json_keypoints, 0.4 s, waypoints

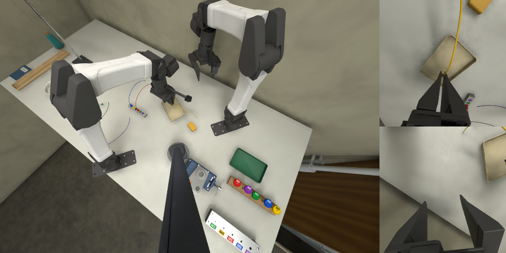R 299 -243 122, -6 5 -100, -1 100 5, 75. L 250 -45 54, 10 0 -100, -61 79 -6, 6. Camera -107 -18 619, 34 -12 -93, -32 -95 0
{"right": {"points": [306.3, -248.7, 241.6, 299.0, -290.2, 119.6, 298.4, -195.3, 124.3]}, "left": {"points": [238.3, -45.0, 173.6, 241.8, -34.6, 53.4, 257.9, -55.5, 54.9]}}

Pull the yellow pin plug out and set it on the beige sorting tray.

{"left": {"points": [240.0, -45.9, 170.8, 248.7, -37.9, 51.0, 260.7, -53.8, 52.5]}}
